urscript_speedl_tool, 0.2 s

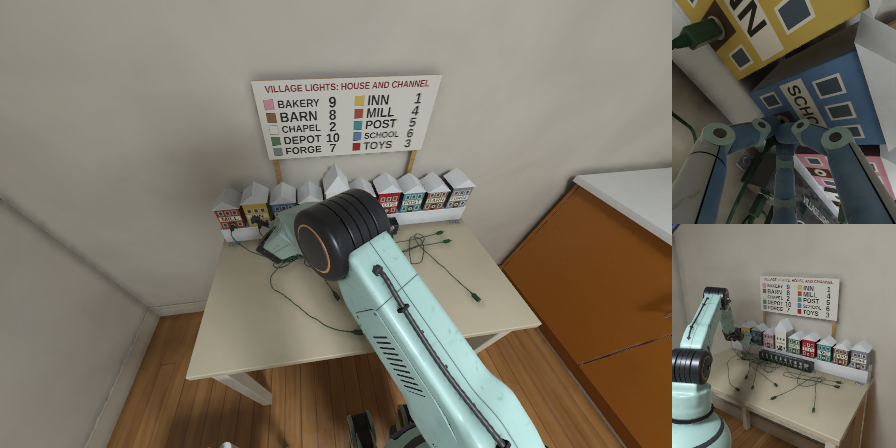R -190 594 600, -10 48 87, 84 -43 33, 1, tips 0 -12 146, 0 0 140, -10 7 145. Base. Camera 1503, 0 71 70, 100 0 0

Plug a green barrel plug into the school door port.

speedl(in_tool([-0.002, 0.000, 0.000, 0.00, 0.00, 0.00]), a=5)
rq_move(245)
set_thumb([0.000, 0.000, 0.000])
set_index([0.000, 0.000, 0.000])
set_middle([0.000, 0.000, 0.000])
set_base([0.000, 0.000, 0.00])
